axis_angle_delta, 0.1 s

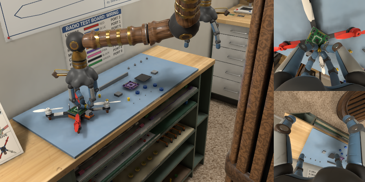R 602 -354 1061, 0 0 -100, 0 100 0, 195, tips 0 -110 179, 109 0 179, 0 109 179, -109 0 179. L 591 337 929, 0 -1 -100, 99 17 0, 19, tips 0 20 179, 19 0 179, 0 -19 179, -19 0 179. Base. Camera -449 736 1598, 73 -47 -49, -55 -83 -3

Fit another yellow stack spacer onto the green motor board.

right position: 0.0 0.0 0.0
left position: -0.1 0.0 0.4; rotation: 0.02 -0.40 -0.92 0.1; gripper: 1.9; thumb: 0.0 0.0 0.0; index: 0.0 0.0 0.0; middle: 0.0 -0.1 0.0; ring: -0.1 0.0 0.0
base: 0.0 0.0 0.0
